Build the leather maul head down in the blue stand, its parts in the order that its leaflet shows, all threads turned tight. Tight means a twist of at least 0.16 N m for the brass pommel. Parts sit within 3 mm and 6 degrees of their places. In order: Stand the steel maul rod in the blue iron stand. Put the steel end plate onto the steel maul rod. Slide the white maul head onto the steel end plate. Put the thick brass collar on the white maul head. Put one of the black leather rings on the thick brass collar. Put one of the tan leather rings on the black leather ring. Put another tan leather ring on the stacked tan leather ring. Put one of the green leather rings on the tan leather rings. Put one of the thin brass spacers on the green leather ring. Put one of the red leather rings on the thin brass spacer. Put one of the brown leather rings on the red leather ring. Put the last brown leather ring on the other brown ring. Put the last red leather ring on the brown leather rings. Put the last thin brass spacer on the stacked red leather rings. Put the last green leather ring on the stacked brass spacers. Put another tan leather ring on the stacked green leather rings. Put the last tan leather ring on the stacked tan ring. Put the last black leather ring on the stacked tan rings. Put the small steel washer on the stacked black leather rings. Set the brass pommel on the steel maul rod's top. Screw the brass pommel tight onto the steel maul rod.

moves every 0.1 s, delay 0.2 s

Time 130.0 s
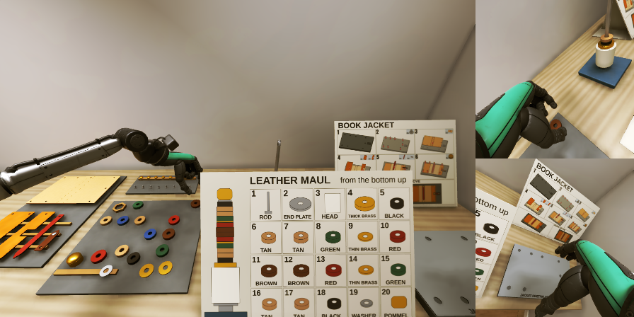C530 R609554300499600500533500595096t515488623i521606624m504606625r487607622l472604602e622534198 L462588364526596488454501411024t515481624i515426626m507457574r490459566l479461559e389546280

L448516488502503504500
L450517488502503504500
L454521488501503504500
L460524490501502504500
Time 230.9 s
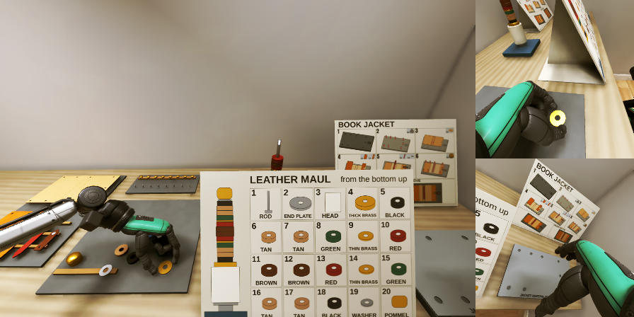C530 R609554299499600500533500595096t515488623i521606624m504606625r487607622l472604602e622534198 L453611318523588458412500452018t516476624i515429625m507457574r490460566l478461560e377561257

Lt499495500i500505500
Lt500495500i500505500
Lt499495500i500505500
Lt499495500i500505500
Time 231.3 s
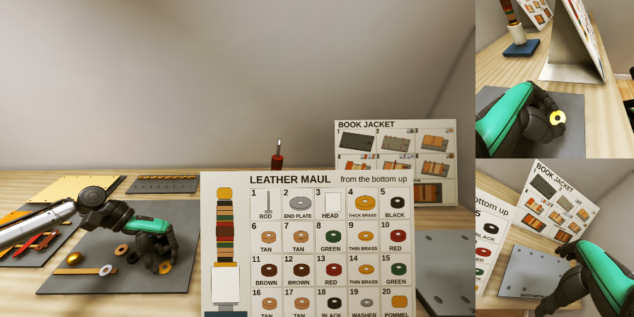C530 R609554299499600500532500595096t515488623i521606624m504606625r487607622l472604602e622534198 L453611318523588458412500452012t515472625i515434625m507457574r490460566l478461560e377561257

Lt499495500i500506500
Li501506500
Lt500496499i501504499
L500501499500500501500t500491497i501508497m500500499r500500498l500499498
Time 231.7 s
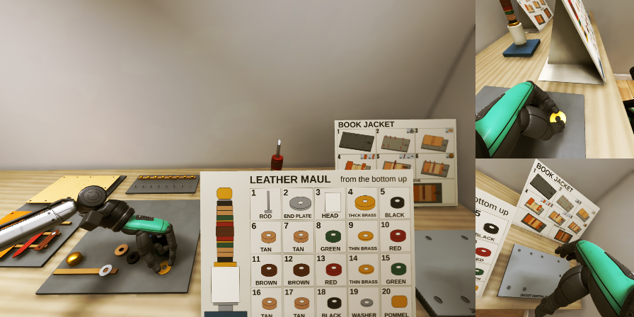C530 R609554299499600500533500595096t515488623i521606624m504606625r487607622l472604602e622534198 L453611319523588458412500452005t515468625i515438626m507457574r490460566l478461560e377561257

Lt501487495i502512495m500500497r500500497l501500497
Lr500500497l501499497
Lm500500497r500500497l501499497
L500500500t501488496i502511496m500500497r500500497
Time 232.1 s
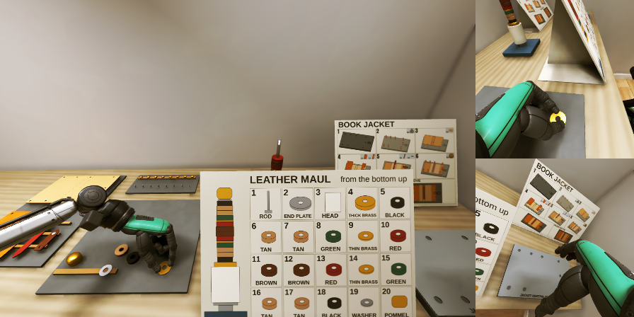C530 R609554299499600500532500595096t515488623i521606624m504606625r487607622l472604602e622534198 L453611318522588459412499452005t515468625i515439626m507457573r490460564l479461558e377561257

L500499500t501486496i502512496m500500497r500500497l500500498
L500498500t500488497i501511497m500500497r500500497l500500498
L500495500t500492498i500507498m500500497l500500498
L500490500t500493498i500506498m500500497r500499498l500499498
